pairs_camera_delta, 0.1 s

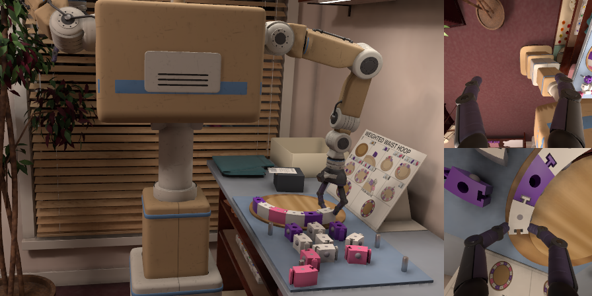R 364 206 1620, -6 97 24, -64 -22 74, 27, tips 0 -22 145, 0 22 146. L -458 -286 1538, -4 97 23, 98 -1 21, 126, tips 0 75 146, 0 -74 147. Base. Camera 1390, 4 -97 -23

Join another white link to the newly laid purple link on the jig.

R: position x=-1 y=+5 z=+2 grip=-15 thumb thumb_x=+0 thumb_y=+31 thumb_z=-16 index index_x=+0 index_y=-46 index_z=-28 | L: position x=+0 y=+0 z=+0 rotation rx=+0.1 ry=+0.0 rz=+0.0 | base forward=+0 left=+0 turn_left=+0.0
